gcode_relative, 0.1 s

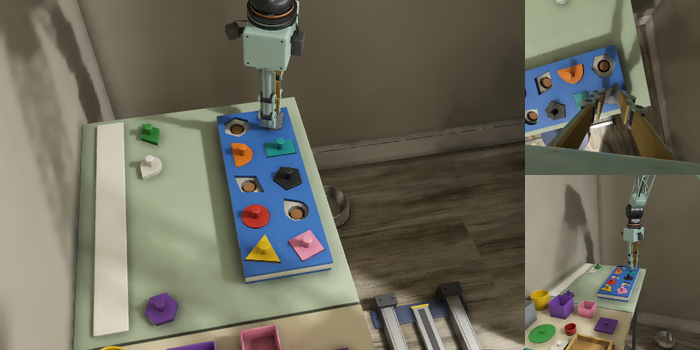R 475 -653 849, 0 0 -100, -40 -92 0, 34. Camera 639 133 1644, -11 -61 -79, -98 19 0

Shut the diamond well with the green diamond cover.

G91 G1 X1.0 Y-0.2 Z4.4
